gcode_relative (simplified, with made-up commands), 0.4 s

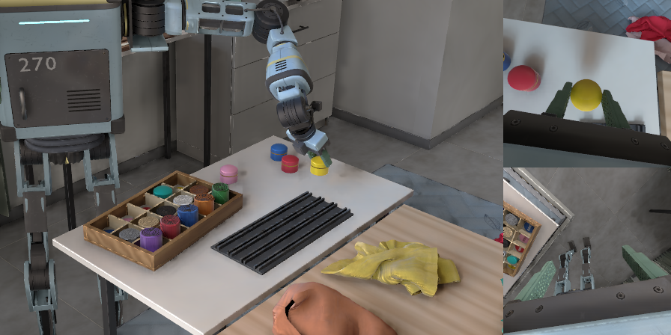R 385 -197 371, 0 0 -100, 0 -100 0, 110. L 283 683 92, -26 51 -82, 89 46 1, 49. Base. Camera 2035 0 1025, -86 24 -46, 25 97 3

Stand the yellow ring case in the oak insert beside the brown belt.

T2 G91 G1 X-7.4 Y-98.1 Z6.3 A-0.3 B0.4 C14.8 S46.6
